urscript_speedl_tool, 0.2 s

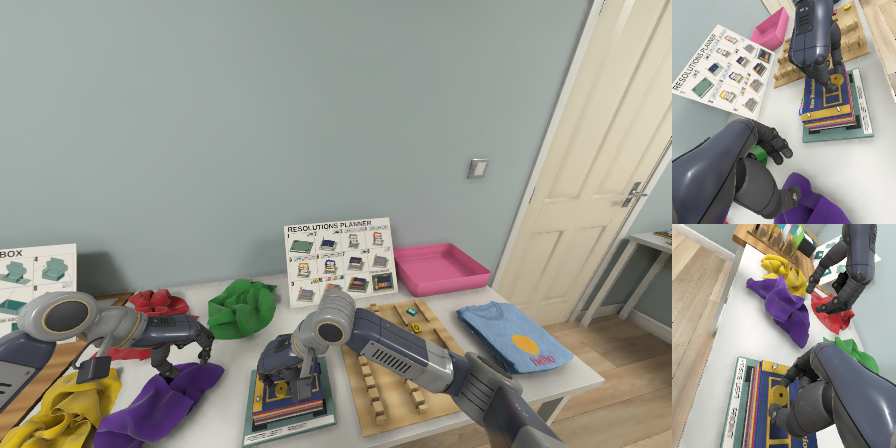R -114 509 290, 1 100 -1, -98 1 19, 11, tips 15 29 124, 15 66 125, 7 44 64, -10 42 58, -22 41 52. L -309 461 309, 0 100 0, -74 0 -67, 34, tips 15 -22 124, 24 -71 126, 6 -71 125, -10 -40 66, -21 -39 60. Base. Head -12 24. Camera 616, 0 41 91, 100 0 0

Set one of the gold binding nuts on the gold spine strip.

speedl(in_tool([0.046, 0.166, 0.002, 0.00, -0.03, -0.17]), a=5) # right
rq_move(255) # right
set_thumb([0.000, 0.000, 0.000]) # right
set_index([0.000, 0.000, 0.000]) # right
set_middle([0.000, 0.000, 0.000]) # right
set_ring([0.000, 0.000, 0.000]) # right
set_little([0.000, 0.000, 0.000]) # right
speedl(in_tool([-0.001, 0.002, 0.001, 0.00, 0.00, 0.00]), a=5) # left
rq_move(165) # left
set_thumb([0.000, 0.000, 0.000]) # left
set_index([0.000, 0.000, 0.000]) # left
set_middle([0.000, 0.000, 0.000]) # left
set_ring([0.000, 0.000, 0.000]) # left
set_little([0.000, 0.000, 0.000]) # left
set_base([0.000, 0.000, 0.00])
set_head([0.00, 0.00])
